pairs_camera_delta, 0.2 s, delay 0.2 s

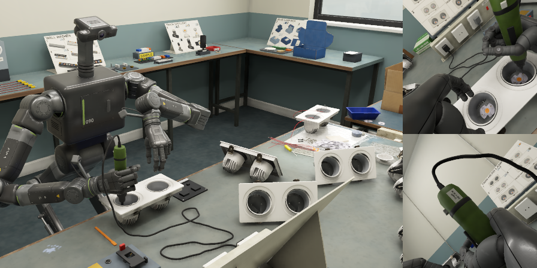R -204 112 1360, 86 -31 39, 41 -1 -91, 0, tips 20 34 120, 19 44 118, 6 45 79, -10 40 76, -24 40 71. L -170 107 1481, -8 94 33, -50 -32 80, 57, tips 15 -10 125, 23 -82 125, 6 -83 125, -10 -40 66, -21 -39 60. Base. Camera 1572, 1 -93 -37

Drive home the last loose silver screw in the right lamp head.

R: position x=+0 y=+0 z=+0 rotation rx=-0.2 ry=-0.1 rz=+0.2 thumb thumb_x=+1 thumb_y=+25 thumb_z=-10 index index_x=+1 index_y=-7 index_z=-4 middle middle_x=+0 middle_y=-2 middle_z=-6 ring ring_x=+0 ring_y=+0 ring_z=-10 little little_x=+3 little_y=-1 little_z=-12 | L: position x=+0 y=+0 z=+0 grip=+1 thumb thumb_x=+0 thumb_y=+0 thumb_z=+0 index index_x=+0 index_y=+0 index_z=+0 middle middle_x=+0 middle_y=+0 middle_z=+0 ring ring_x=+0 ring_y=+0 ring_z=+0 little little_x=+0 little_y=+0 little_z=+0 | base forward=+0 left=+0 turn_left=+0.0
